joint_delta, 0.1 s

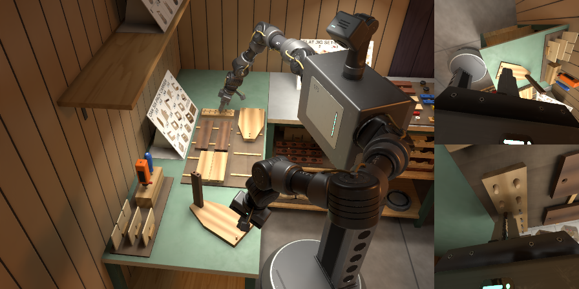R joints 28 89 -92 76 -6 4 -69, 282 -768 47, 34 -15 -93, 41 91 0, 6. L joints 116 41 -122 122 -52 1 30, 499 223 310, 20 -23 -95, 63 -72 31, 0. Torso joints 908. Base. Camera 745 919 1264, -19 -74 -65, -96 27 -3

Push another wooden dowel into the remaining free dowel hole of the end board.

R506518507521487496497494 L500500500500500500500500 B500500500
